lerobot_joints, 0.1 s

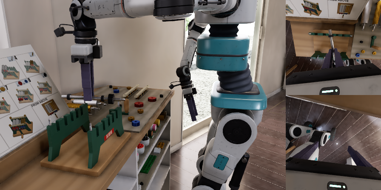R joints 54 57 -123 103 -111 40 -129, 165 -278 616, -30 14 -94, 4 -99 -16, 128. L joints 83 76 -86 103 87 -85 37, 428 418 929, 3 -1 -100, 18 -98 1, 11. Torso joints 389. Base. Camera 31 1124 1175, 28 -91 -30, -96 -29 -2
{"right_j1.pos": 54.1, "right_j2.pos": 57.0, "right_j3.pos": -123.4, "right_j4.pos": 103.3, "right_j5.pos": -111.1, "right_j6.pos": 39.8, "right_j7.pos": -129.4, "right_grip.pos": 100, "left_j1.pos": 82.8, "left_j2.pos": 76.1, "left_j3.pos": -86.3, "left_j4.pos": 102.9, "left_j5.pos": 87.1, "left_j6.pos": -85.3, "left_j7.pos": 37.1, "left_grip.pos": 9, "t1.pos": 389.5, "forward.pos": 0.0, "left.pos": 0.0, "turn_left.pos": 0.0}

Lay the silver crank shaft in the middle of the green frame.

{"right_j1.pos": 54.1, "right_j2.pos": 56.9, "right_j3.pos": -123.4, "right_j4.pos": 103.2, "right_j5.pos": -111.0, "right_j6.pos": 39.8, "right_j7.pos": -129.4, "right_grip.pos": 100, "left_j1.pos": 81.7, "left_j2.pos": 78.4, "left_j3.pos": -86.2, "left_j4.pos": 105.2, "left_j5.pos": 85.9, "left_j6.pos": -83.1, "left_j7.pos": 29.6, "left_grip.pos": 0, "t1.pos": 389.5, "forward.pos": 0.0, "left.pos": 0.0, "turn_left.pos": 0.0}
